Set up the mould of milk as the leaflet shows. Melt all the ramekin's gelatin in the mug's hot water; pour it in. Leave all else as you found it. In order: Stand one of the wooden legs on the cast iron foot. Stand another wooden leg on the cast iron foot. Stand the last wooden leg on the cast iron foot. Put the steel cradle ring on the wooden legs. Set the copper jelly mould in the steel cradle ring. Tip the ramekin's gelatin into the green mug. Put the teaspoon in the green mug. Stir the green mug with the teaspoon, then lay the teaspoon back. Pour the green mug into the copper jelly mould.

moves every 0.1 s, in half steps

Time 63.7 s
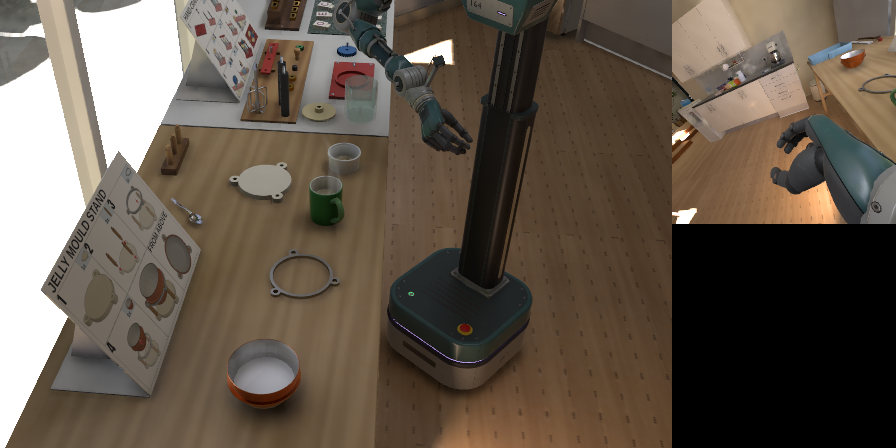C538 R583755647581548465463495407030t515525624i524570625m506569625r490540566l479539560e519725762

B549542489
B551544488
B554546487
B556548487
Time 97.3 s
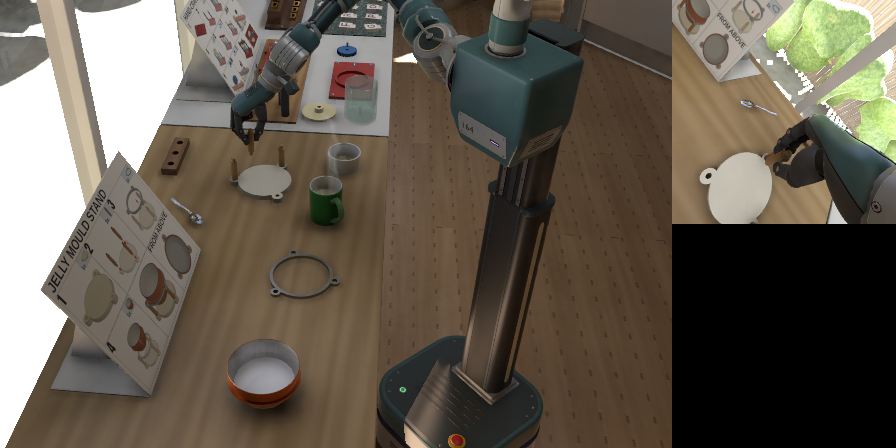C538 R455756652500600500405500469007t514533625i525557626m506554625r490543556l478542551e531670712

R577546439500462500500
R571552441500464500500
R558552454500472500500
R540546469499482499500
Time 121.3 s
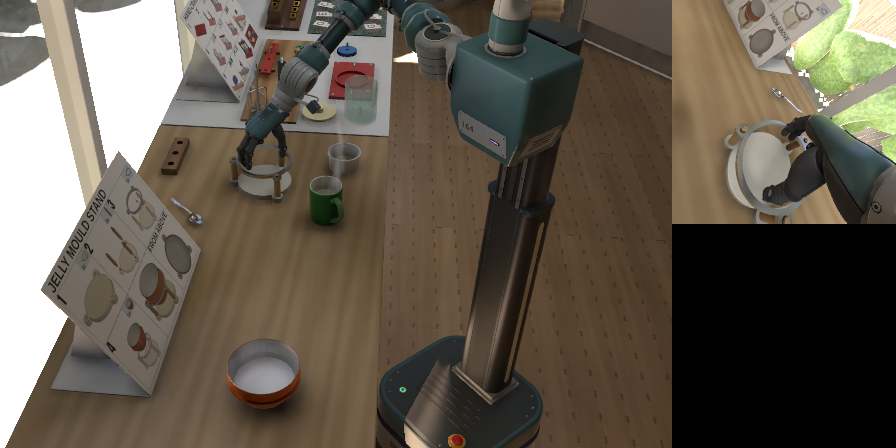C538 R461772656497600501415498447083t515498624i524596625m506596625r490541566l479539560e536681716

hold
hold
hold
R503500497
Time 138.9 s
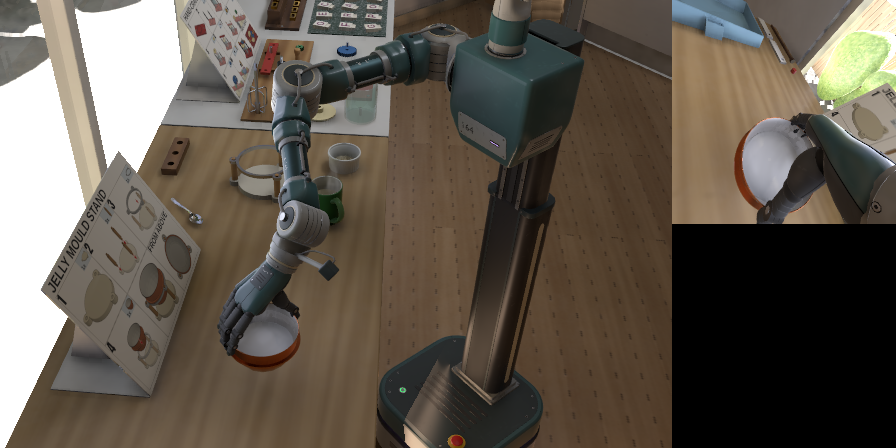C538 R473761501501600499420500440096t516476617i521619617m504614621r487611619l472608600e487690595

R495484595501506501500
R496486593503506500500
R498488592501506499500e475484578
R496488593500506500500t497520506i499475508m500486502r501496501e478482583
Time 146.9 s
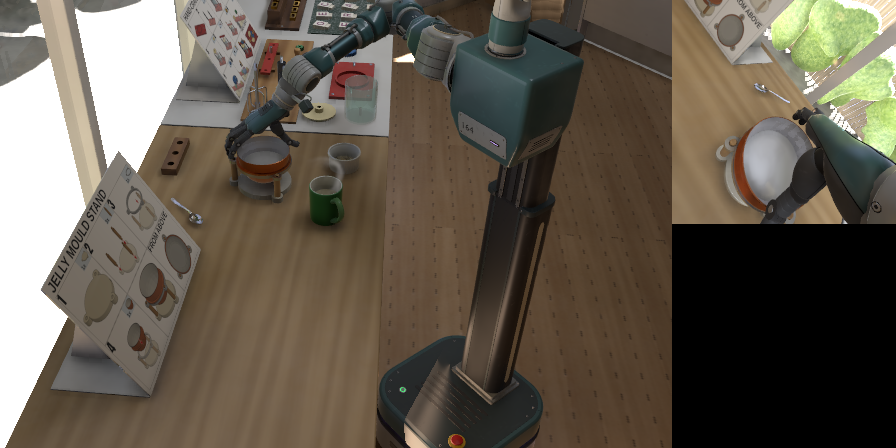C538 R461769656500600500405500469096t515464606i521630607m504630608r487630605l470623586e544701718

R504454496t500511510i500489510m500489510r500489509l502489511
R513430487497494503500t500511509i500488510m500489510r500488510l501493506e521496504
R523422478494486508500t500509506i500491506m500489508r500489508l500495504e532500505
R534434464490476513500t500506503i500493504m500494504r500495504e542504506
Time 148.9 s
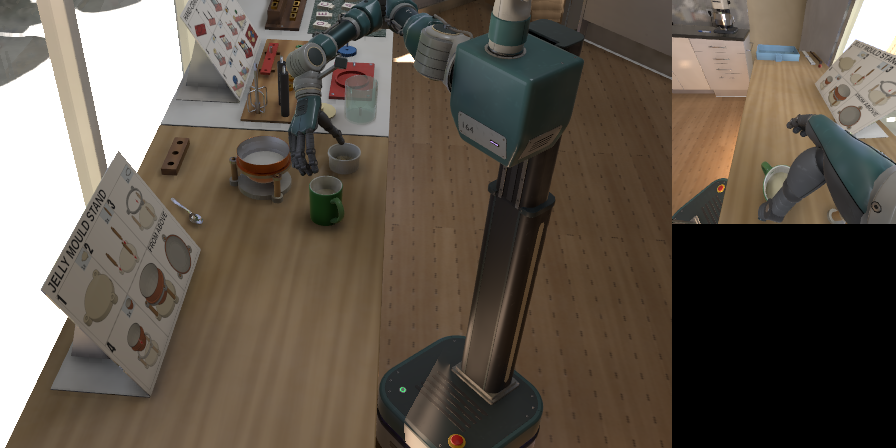C538 R501745618547585476454500411096t515480619i521614620m504614621r487615617l472611598e538697717

hold
hold
hold
Rl499503498
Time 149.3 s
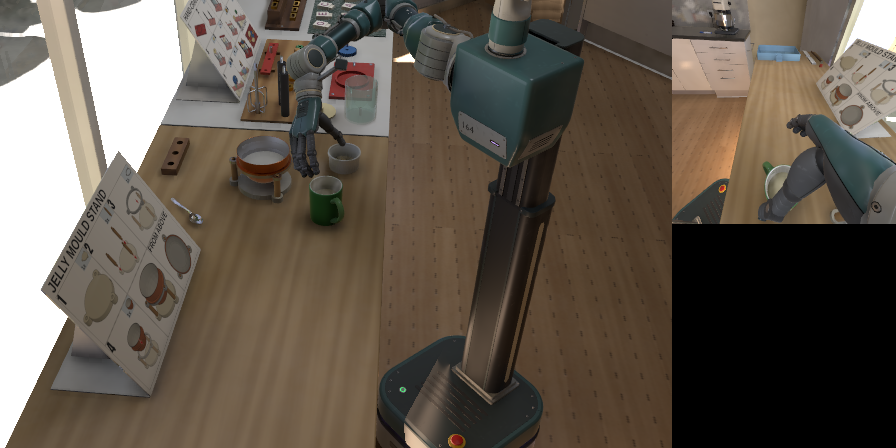C538 R501745618547585475454500411096t515480619i521614620m504614621r487615617l472610599e538697717

B496496502
B488488504
B478479508
B469470511
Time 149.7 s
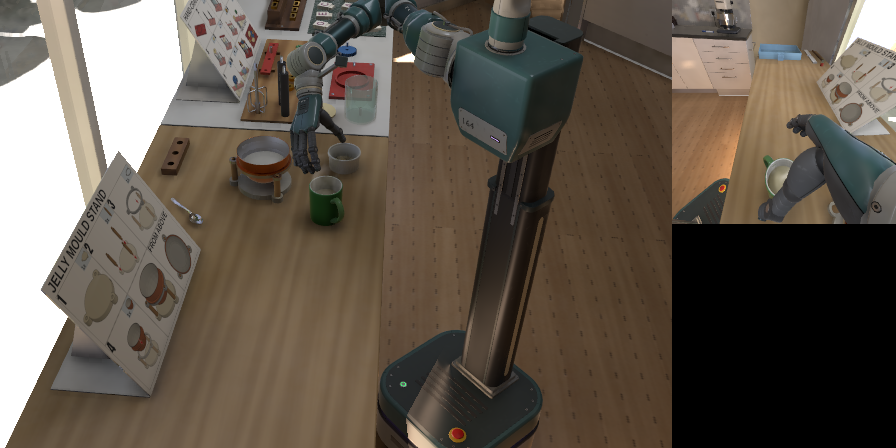C538 R502745624548585476455500411096t515480619i521614620m504614621r487615617l471612597e538697722

Rl500499500 B462463513
B457457515
B454454517
Rl500501500 B452452518
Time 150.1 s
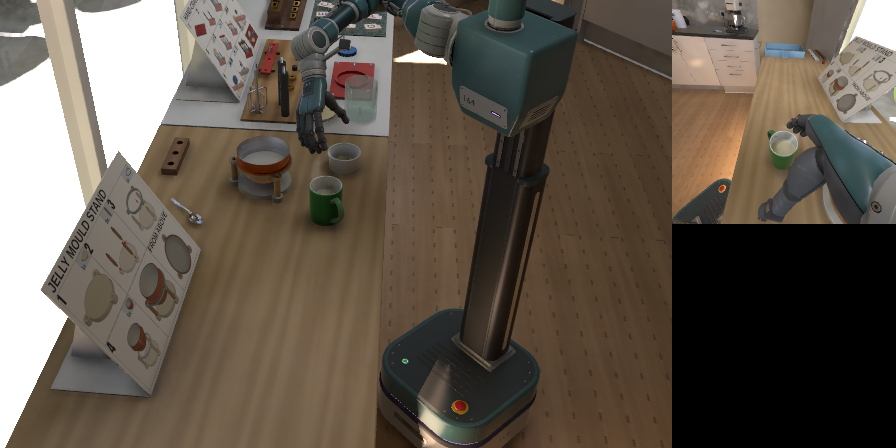C538 R505745645548585478459500409096t515480619i521614620m504614621r487615617l471611597e536697743

Rl501500501 B452452518
Rl501500500 B453453517
B456456516
B460461515
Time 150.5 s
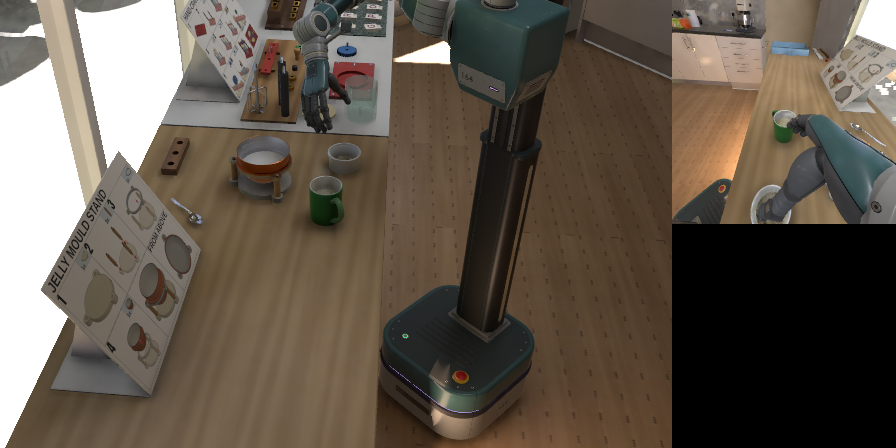C538 R507745668549585480463500407096t515480619i521614620m504614621r487615617l472612597e533697767

B466467512
B474474510
B482482506
B491491504
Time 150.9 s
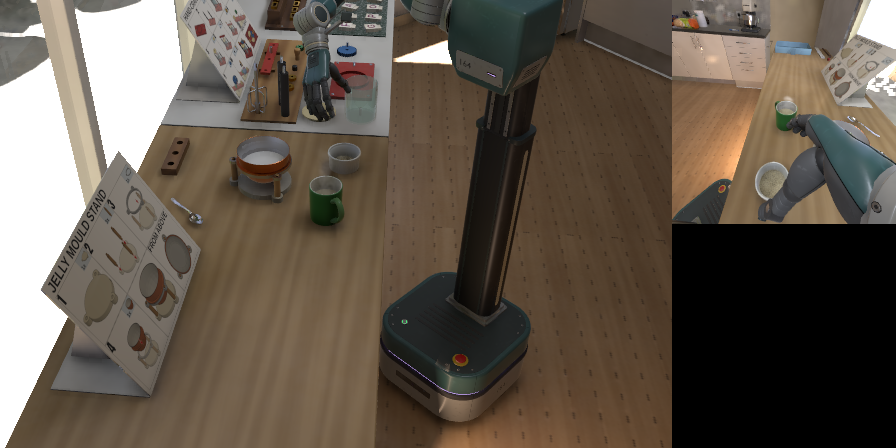C538 R507745680550585481466500406096t515480619i521614620m504614621r487615617l472612597e530697781

hold
hold
hold
hold
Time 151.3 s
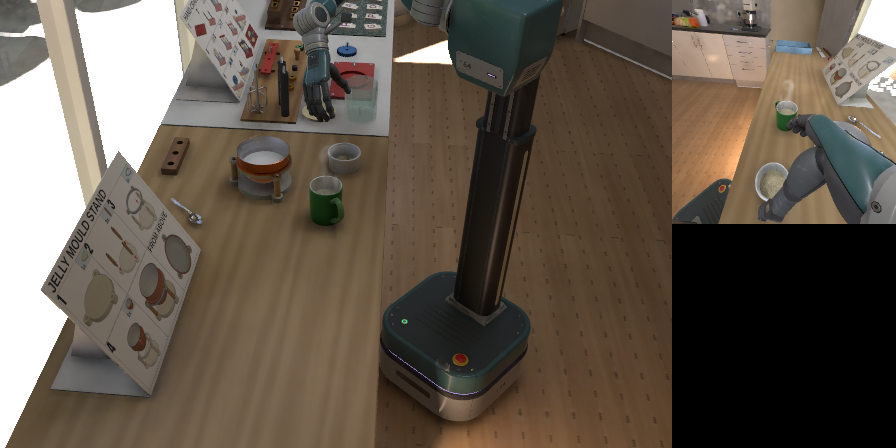C538 R507745678550585482466500406096t515480619i521614620m504614621r487615617l472612597e530697781

hold
hold
hold
hold
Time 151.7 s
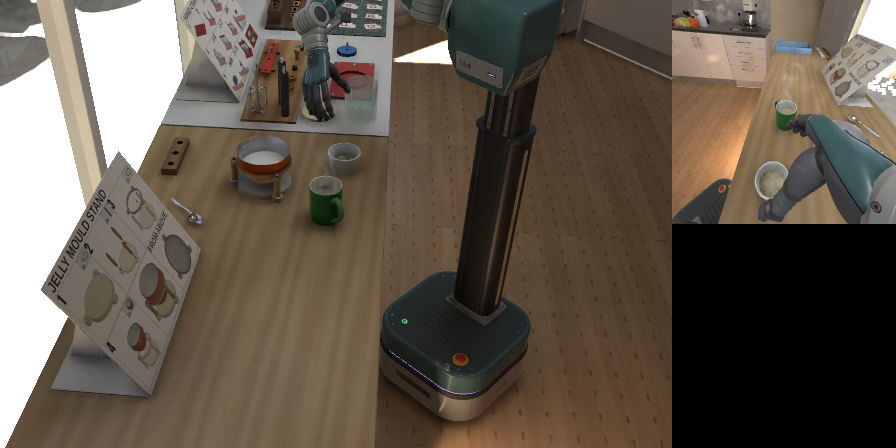C538 R507745679550585482466500406096t515480619i521614620m504614621r487615617l472612597e530697781

R503512497500494503500
R501524496499486504500
R501542493499478507500
R502554490499472507500
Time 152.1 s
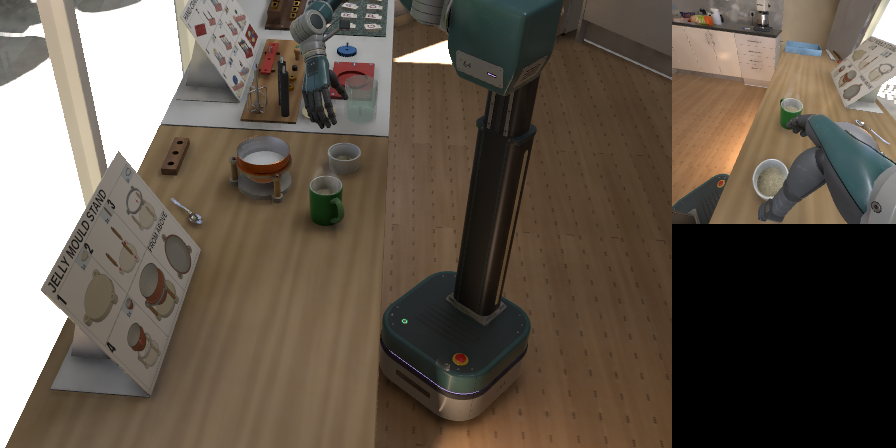C538 R507751679549586487477498403096t515480619i521614620m504614621r487615617l472612597e526696780

R503564489500466506500
R500566489500464503500
R502566490501466499500
R502560490503470494500
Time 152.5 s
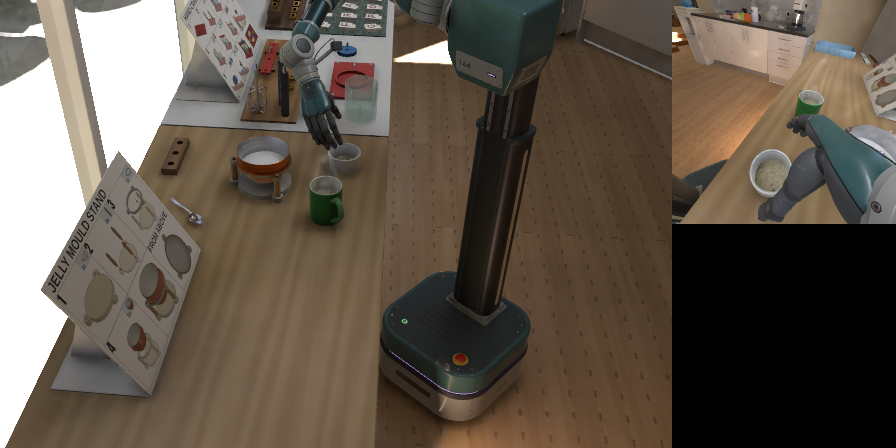C538 R507765677550586499501498400096t515480619i521614620m504614621r487615617l472612597e513694771

R503546492504476493500
R503530494504482496500
R503514497
hold
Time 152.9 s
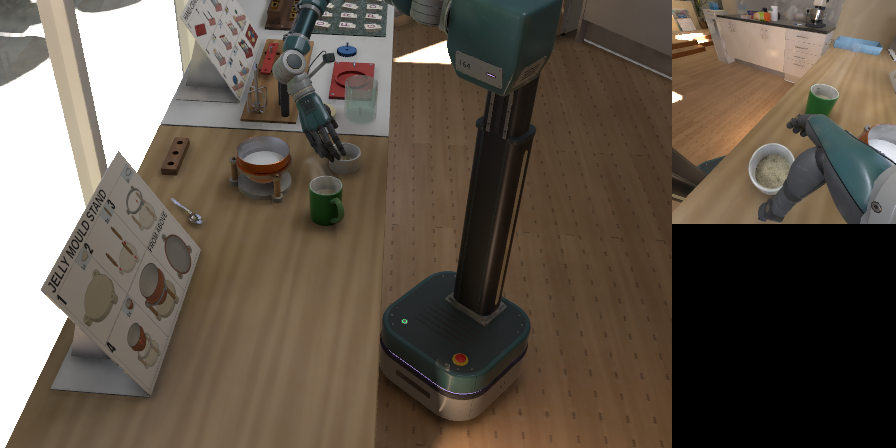C538 R507771676553585506511500401096t515480619i521614620m504614621r487615617l472612597e503692763

hold
hold
R508512500
R514526500
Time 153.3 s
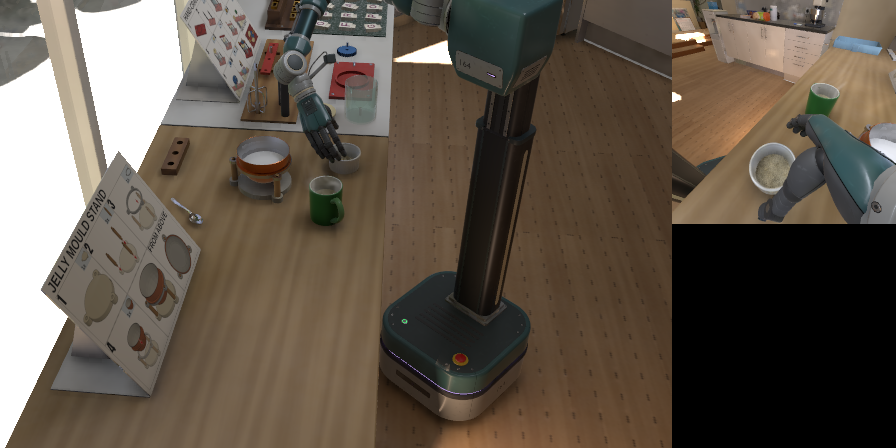C538 R508772676553585506511500401096t515480619i521614620m504614621r487615617l472612597e503692763

R520540503499500499500
R520544503
R516542502
R511532500
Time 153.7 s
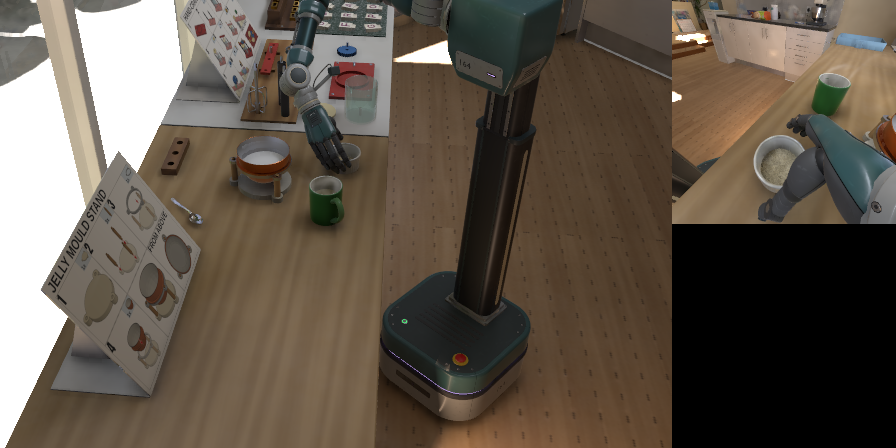C538 R511781677553584506511500401096t515480619i521614620m504614621r487615617l472612597e500692759

R506518500
hold
hold
hold
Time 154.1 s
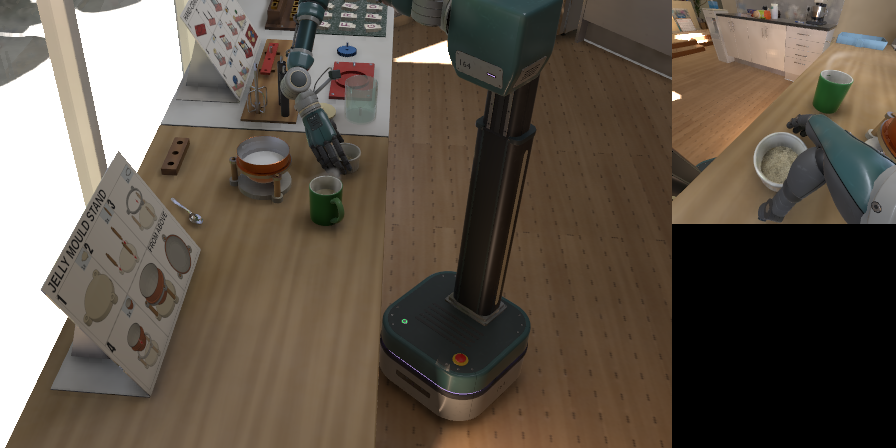C538 R511782677553585506511500401096t515480619i521614620m504614621r487615617l472612597e499692758

hold
Rt500502502i500498502m500497502r500496502l500497503
Rt500508504i500492504m500492504r500491504l500492506
Rt500512505i500487505m500488504r500488504l500490507
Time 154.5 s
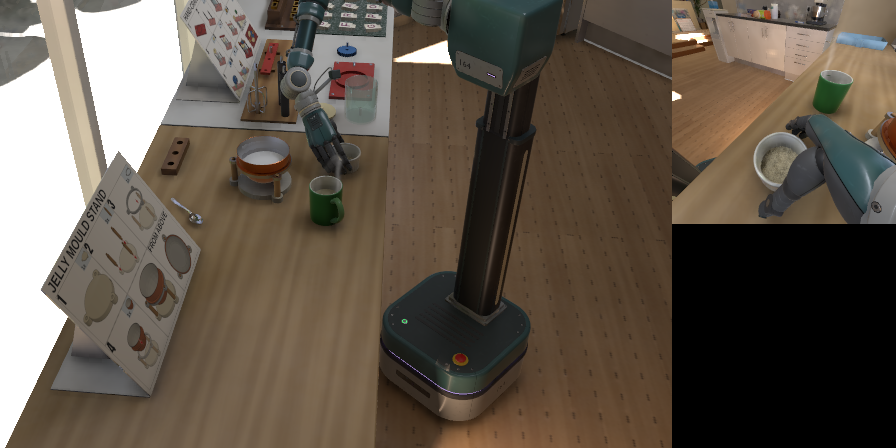C538 R511782677553585506511500401096t515485621i521608623m504609624r488609620l472607601e499692758

Rt500512504i500487504m500488502r500489502l500491506
Rm500490501r500490501l500491505
Rt500504501i500492501m500488500r500488500l500492504
Rt500503500i500488500m500488500r500488500l500492504
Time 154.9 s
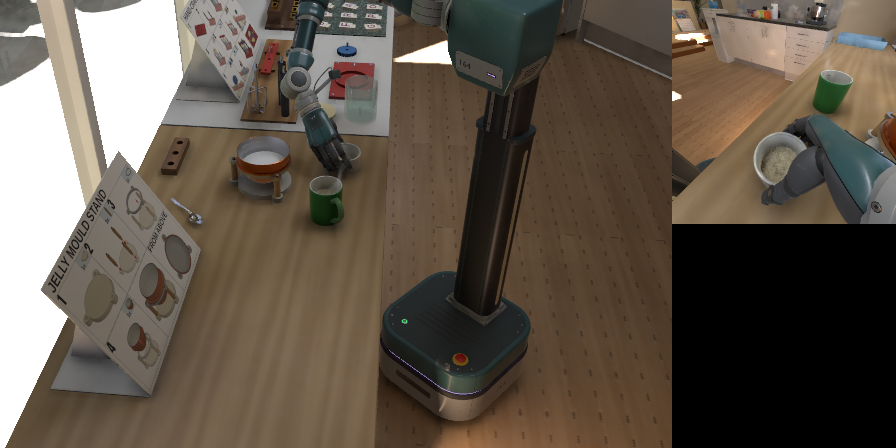C538 R511782677553585506511500401084t515495625i521595626m504593625r488593622l472595607e499692758

Rt500503500m500495500r500495500l500496502
Rt500501500i500502500m500499500r500497500l500496501
Rt501516502i500498501m500498500
Rt501532501i499488500m500493499r500498500
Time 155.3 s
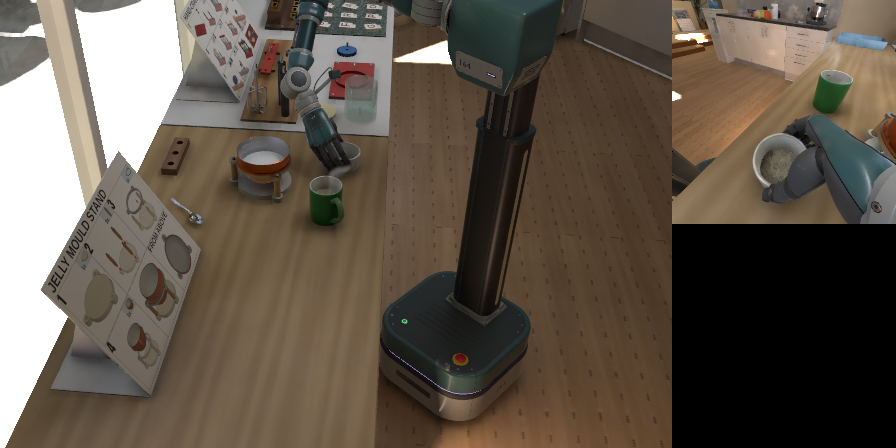C538 R511782677553585506511500401077t515499625i521592626m504591625r488588621l473587610e499692758

Rt502541498i499479500m500489499
Rt501537498m500487499
Rt502537497i500477500m500485499r500498500l500502499
Ri500476499m501484498
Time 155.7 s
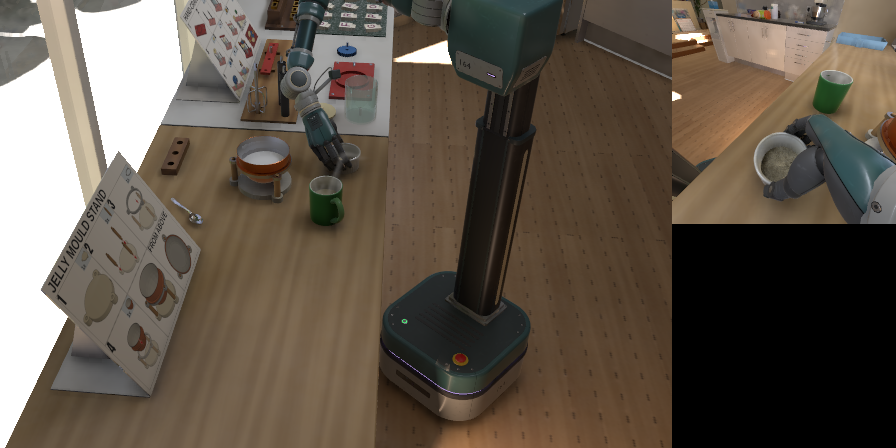C538 R511782677553585506511500401076t515502625i521593626m504592625r488588622l473585610e499692758

Rr500494500
hold
R503496500
R501480496
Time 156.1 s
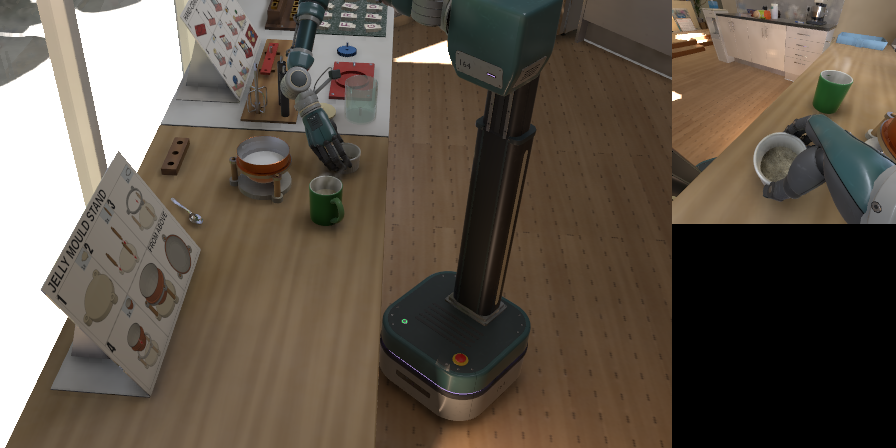C538 R511782677553585506511500401076t516502625i521593626m504592625r487586622l474585610e499692758

R497460489500498503500
R489444466499496504500
R479436442500492506500
R471432422499488507500e465494456
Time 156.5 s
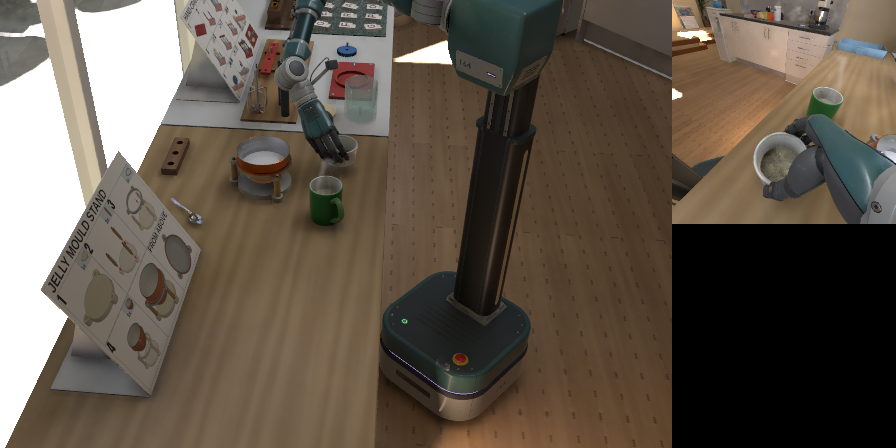C538 R507771669550586507515500401076t516502625i521593626m504592625r487586622l474585610e498691757

R468434413499488507500t500537496m500484498
R467438412498488510500
R467442409498488513500
R467448406494488517500
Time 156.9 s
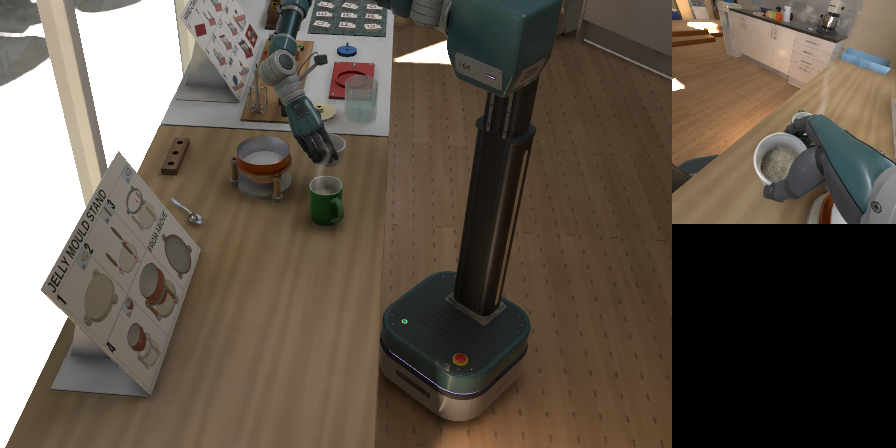C538 R500759650543590510524500403076t515501625i521592626m504592625r487586622l474585610e489688744

R468454402494488520500
R467464401493488524500
R468472402491488528500
R471480408490488530500
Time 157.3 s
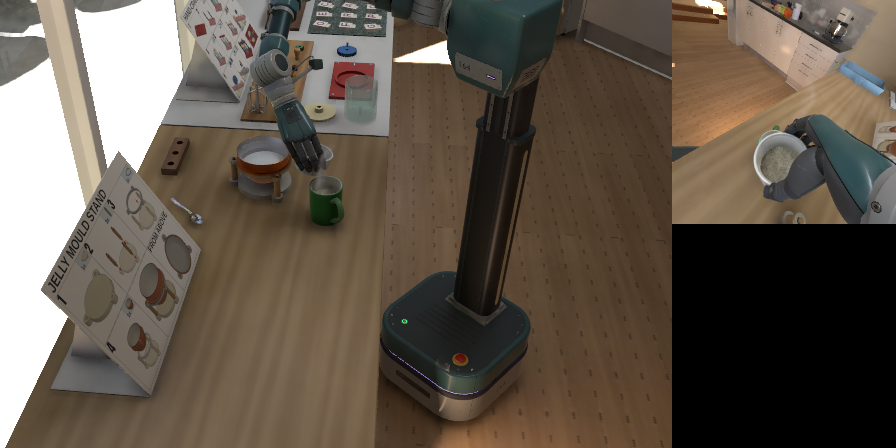C538 R492753630526596509532500405076t515501625i521592626m504592625r487586622l474585610e483683727

R474486416491490528500
R482496436491494523500
R489504457493496515500
R495506480
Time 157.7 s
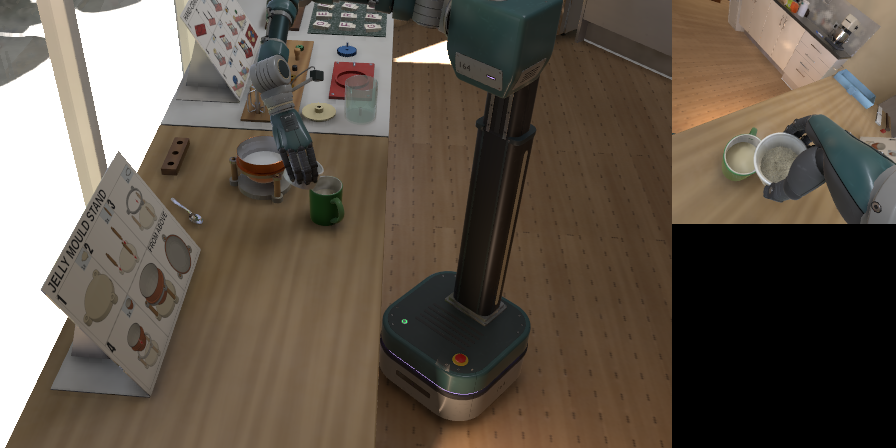C538 R487752618512599505537500407076t515501625i521592626m504592625r487586622l474585610e480682715

R500502494
hold
hold
hold
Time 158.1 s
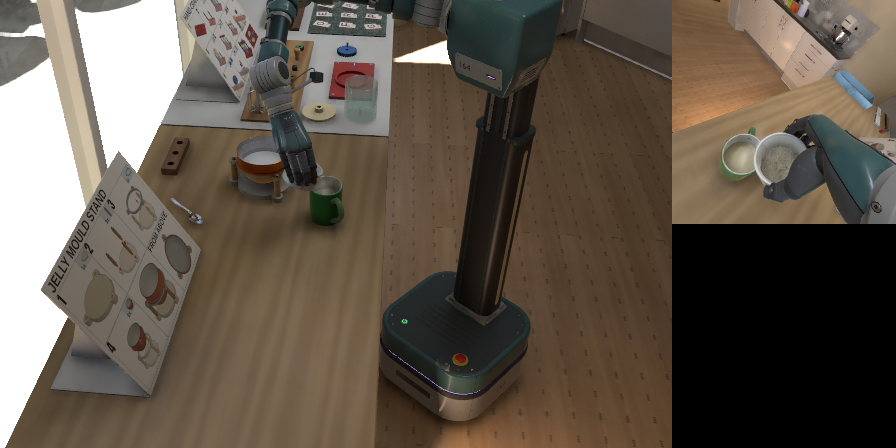C538 R487753618512599504537500407076t515501625i521592626m504592625r487586622l474585610e480682714

hold
hold
hold
hold
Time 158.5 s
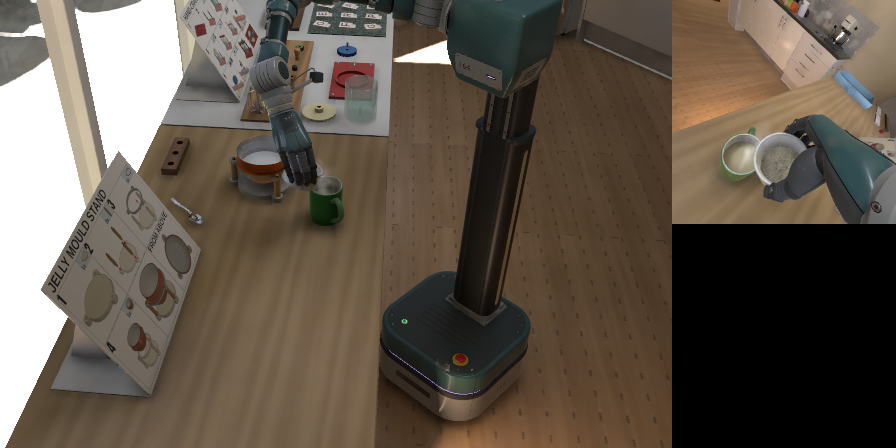C538 R487753618512599504537500407076t515501625i521592626m504592625r487586622l474585610e480682714

R507496501497500508500
R507496501494500517500
R508496503490500527500
R511496503488500534500
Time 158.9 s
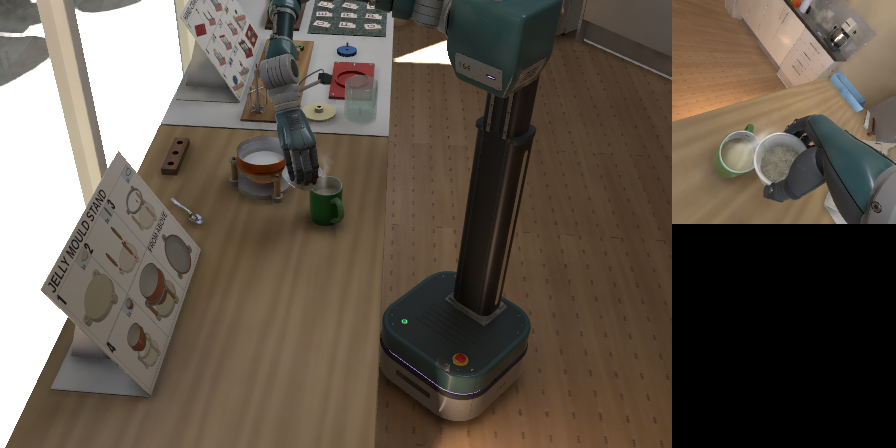C538 R487753618499600499537500407076t515501625i521592626m504592625r487586622l474586610e481680717

R513496504487500538500
R514496503484498538500
R516500504484498538500e503502523
R520504506484498538500e501518524
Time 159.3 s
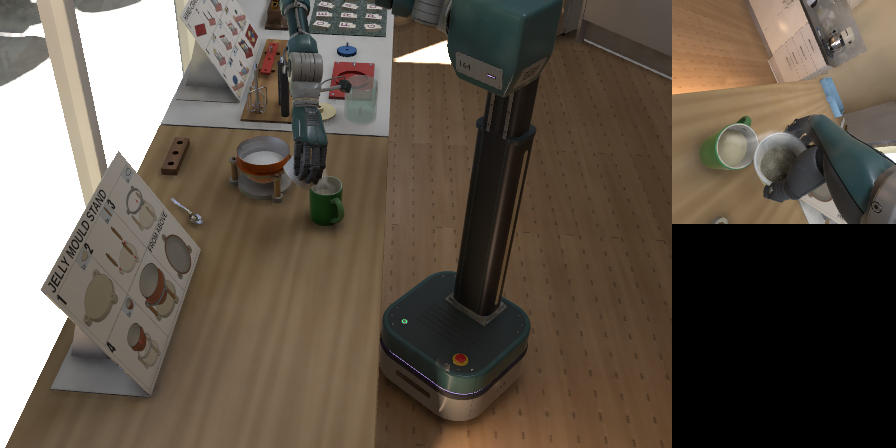C538 R489752618472595489537500407076t515501625i521592626m504592625r487586622l473586610e482677721

R518506507484500538500
R518508504484500538500
R514504503486500534500
R514504503488500528500
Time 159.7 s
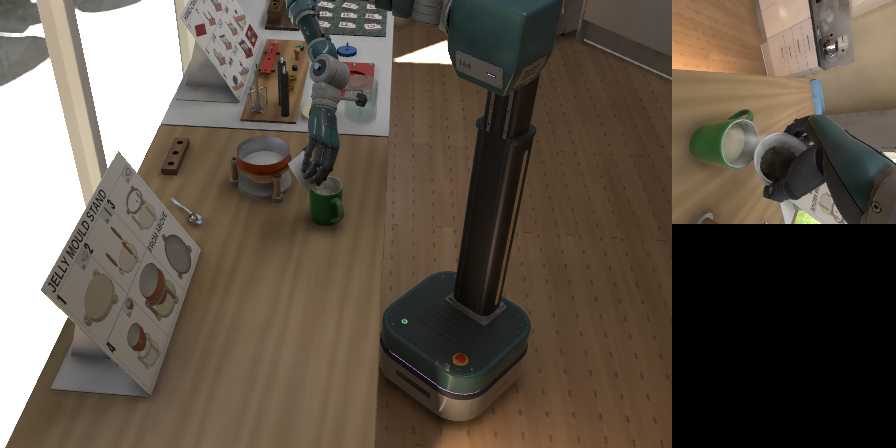C538 R491754619450584480537500407076t515501625i521592626m504592625r487586622l473586610e482684724

R511502503491500525500
R513502504491500523500
R513502504491500523500
R513504504491500523500
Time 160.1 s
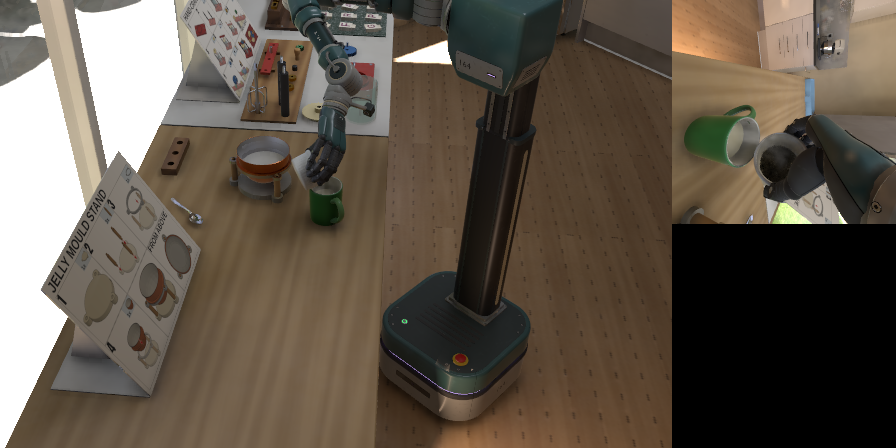C538 R492754620437574475537500407076t515501625i521592626m504592625r487586622l473586610e482689725

R513504502491500523500
R513504502491498523500
R513504504491500523500
R513504504493500521500e500520494
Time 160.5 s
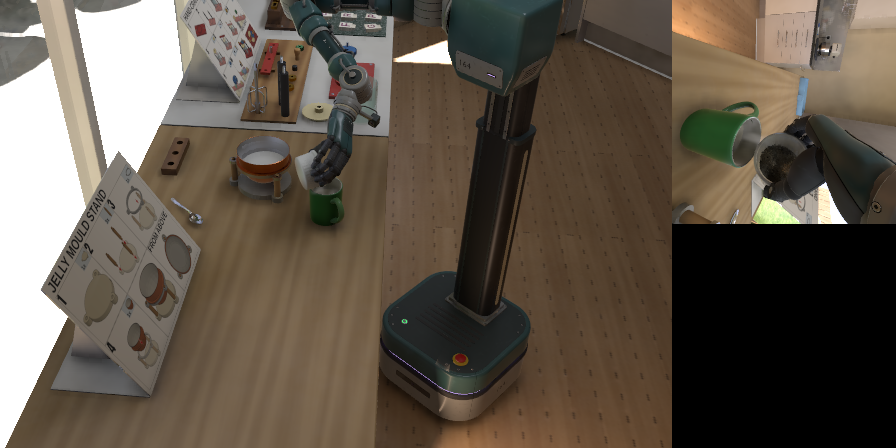C538 R494755620427562471537500407076t515501625i521592626m504592625r487586622l473587610e482695724

R513504504491500520500e500516492
R514502503490500521500
R514502503491500523500
R513504504491500523500
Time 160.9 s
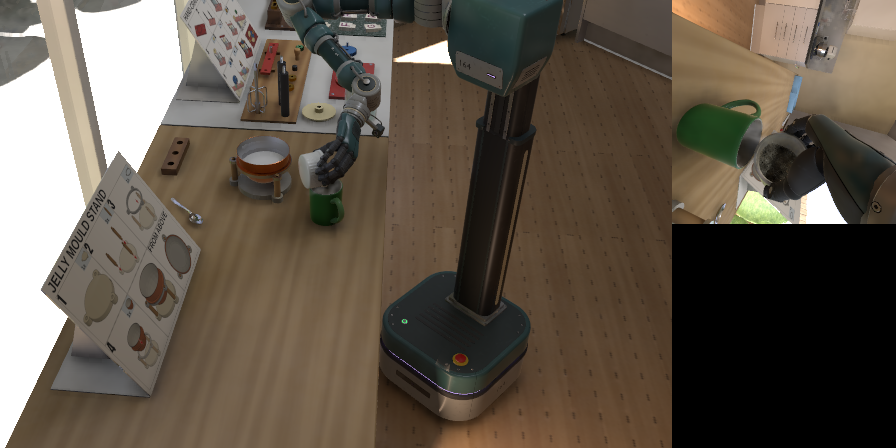C538 R495755621419549468537500407076t515501625i521592626m504592625r487586622l473587610e482699722

R511504503491500523500
R513502504493500521500
R513502504493500521500
R513502504491500523500
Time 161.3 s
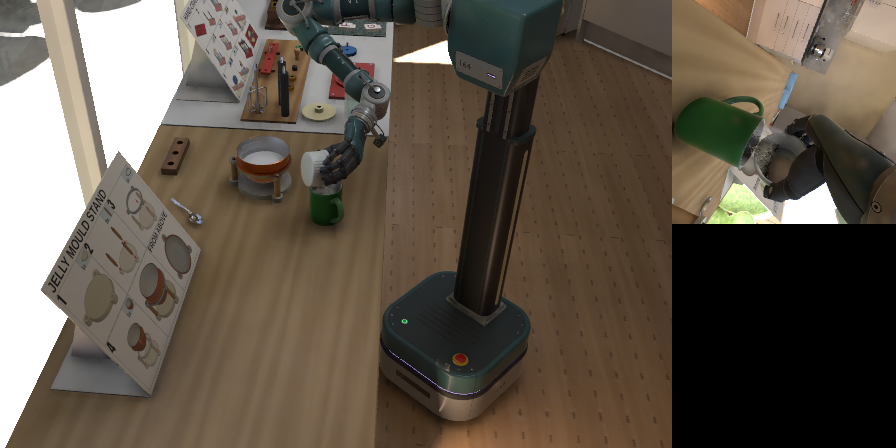C538 R497755622413534465537500407076t515501625i521592626m504592625r487586622l473587610e482704719

R511502503491500523500
R511502503491500523500t501537497i499477499r501497500
R511504503493500521500
R513506504491500520500
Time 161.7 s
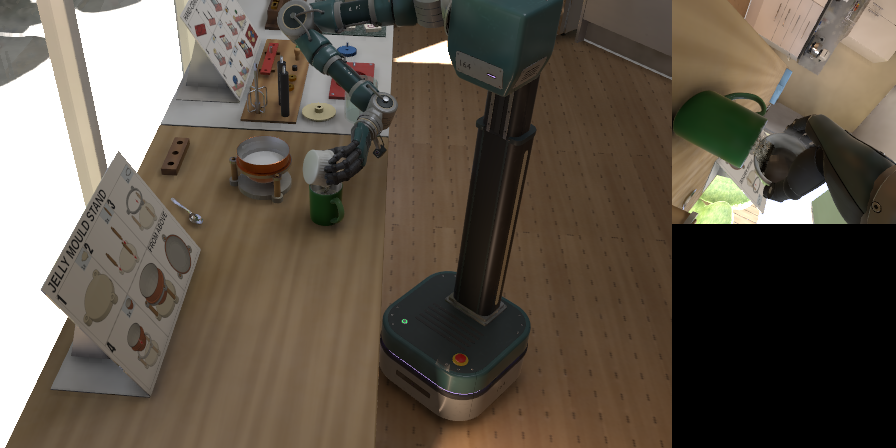C538 R499755622409518463537500407076t515501625i521592626m504592625r488586622l473587610e483710717

R511504503490500521500e503520486
R511504503491500523500
R510504502494500520500
R508504503494500517500
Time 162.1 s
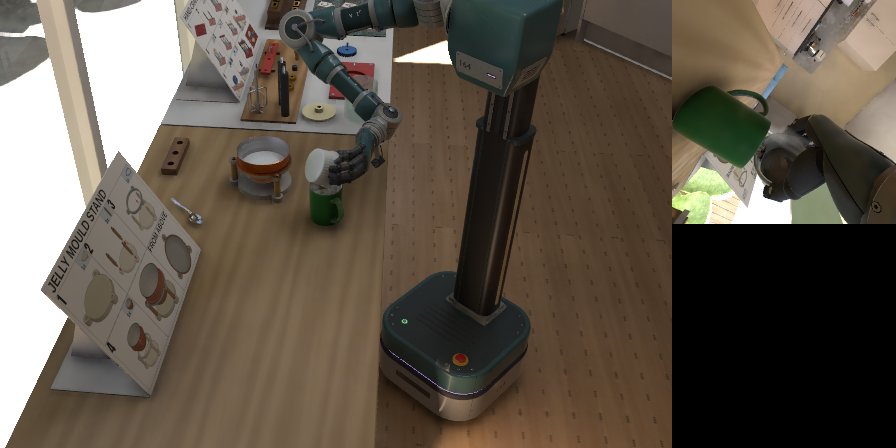C538 R500756623407503463537500407076t516501625i521592626m504592625r488586622l473587610e484714714

hold
hold
hold
hold
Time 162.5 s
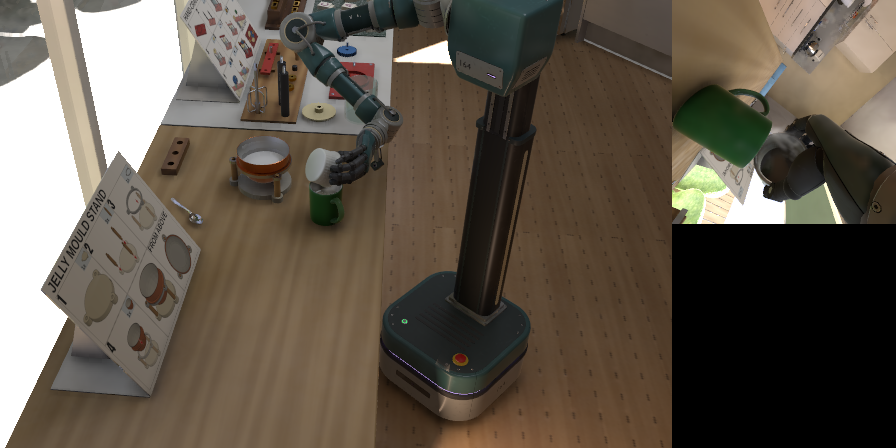C538 R501756623407500463537500407076t516501625i521592626m504592625r488586622l473587610e484716713

hold
hold
R500496500503500494500
R497494497506500486500
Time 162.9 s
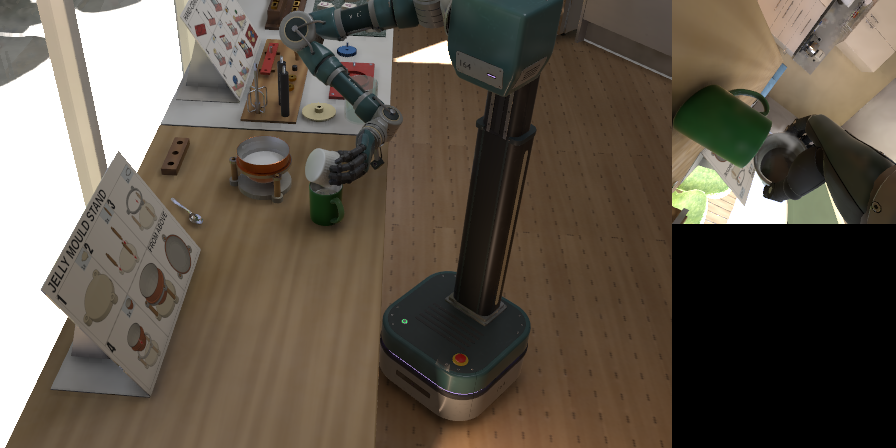C538 R500756623407503463537500407076t516501625i521592626m504592625r488586622l473587610e484715714

R493492496510500476500
R490492496513500468500
R489488494515500463500e493452524
R489490494516500462500e493450527
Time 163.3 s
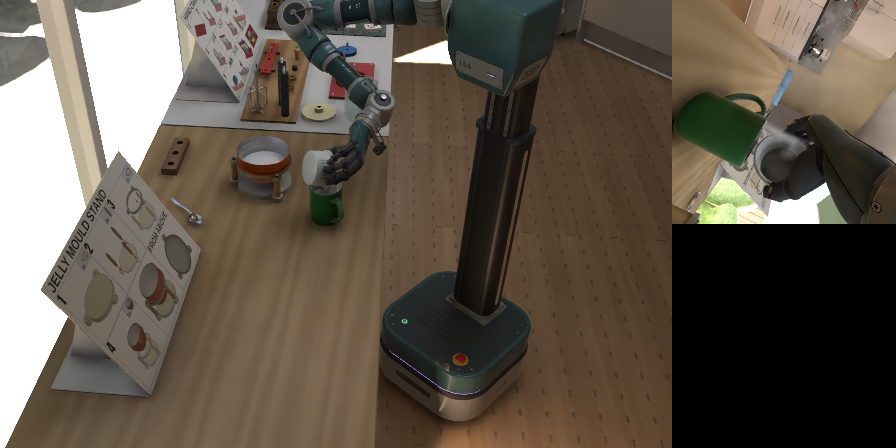C538 R498755622411528464537500407076t516501625i521592626m504591625r488586622l473587610e483708718

R487490493516500462500e496450524
R486492494516500462500e498454527
R487490493515500463500e498456524
R486492494515500463500e500454520
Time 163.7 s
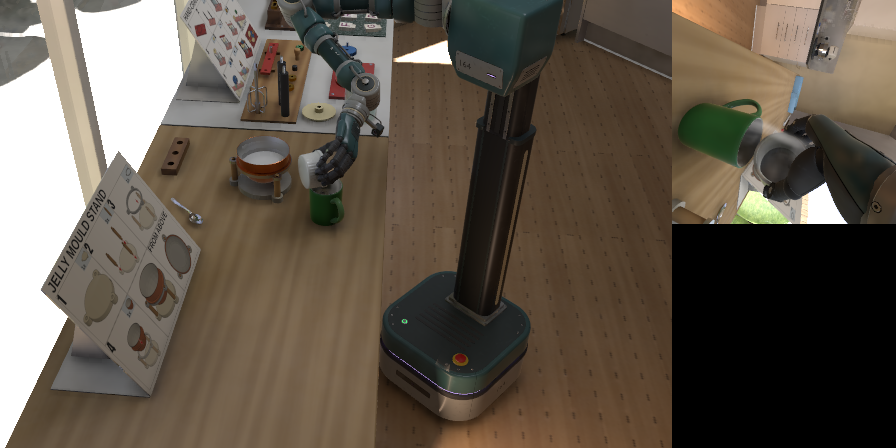C538 R495755621422554469537501407076t516501625i521592626m504592625r488586622l473587610e482699722

R487490493513500465500
R489486497513500468500t499537497r500496500
R498478516513504468500
R507470538513506465500
